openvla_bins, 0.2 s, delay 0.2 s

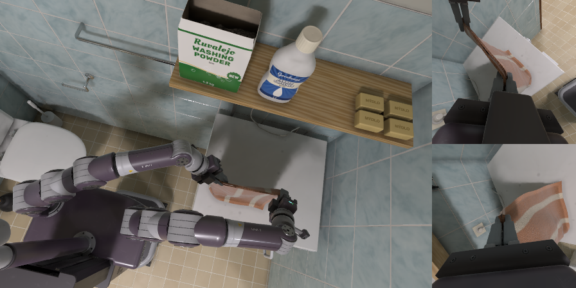R 240 180 925, 24 -39 89, -41 79 45, 8. L 23 128 921, 57 46 68, -79 51 32, 9. Camera 2062, 11 -31 -95

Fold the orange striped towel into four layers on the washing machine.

134 111 145 127 127 128 23 134 110 143 127 130 121 21
